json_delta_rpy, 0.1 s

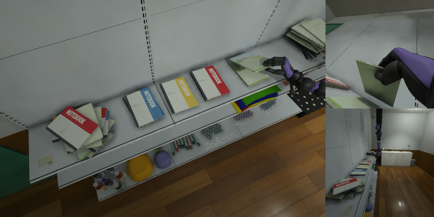R 481 -162 112, 69 -68 -23, 11 -22 97, 0, tips 15 38 122, 21 55 121, 4 52 122, -12 49 119, -28 51 107. Base. Camera 1189 261 815, -14 -48 -87, -93 36 -5

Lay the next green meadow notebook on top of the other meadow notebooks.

{"arm": {"position": {"x": 0.0, "y": -0.3, "z": -3.7}, "thumb": {"thumb_x": 1.0, "thumb_y": -8.0, "thumb_z": 3.0}, "index": {"index_x": 0.1, "index_y": 5.5, "index_z": 1.5}, "middle": {"middle_x": -0.1, "middle_y": 2.5, "middle_z": 1.0}, "ring": {"ring_x": -0.5, "ring_y": 1.7, "ring_z": 0.6}}}
